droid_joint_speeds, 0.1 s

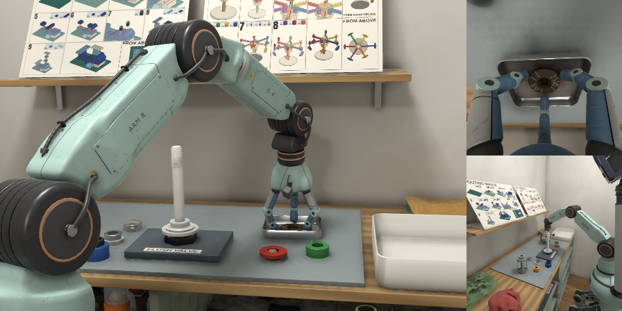R joints 21 40 71 9 52 -91, 587 -209 32, 14 2 -99, 40 91 7, 58, tips 0 -38 146, 32 19 147, -31 19 146. Torso joints 171. Base. Camera -663 -463 450, 94 29 -20, 29 -96 -3

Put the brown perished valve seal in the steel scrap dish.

[0.01, -0.09, -0.04, -0.01, 0.13, 0.02, 0.53, 0.000, 0.000, 0.000, 0.000, 0.000, 0.000, 0.000, 0.000, 0.000, 0.000, 0.000, 0.000, 0.00]
